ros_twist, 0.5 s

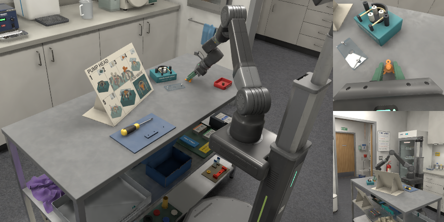R 648 -246 22, 54 34 -77, 53 -85 0, 27. Base. Camera -496 1096 901, 59 -60 -54, -68 -73 6

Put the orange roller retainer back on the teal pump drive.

twist: {linear: {x: 0.000, y: 0.000, z: 0.024}, angular: {x: 0.00, y: 0.00, z: 0.00}}
gripper: {position: 0.000}
cmd_vel: {linear: {x: 0.000, y: 0.000}, angular: {z: 0.000}}
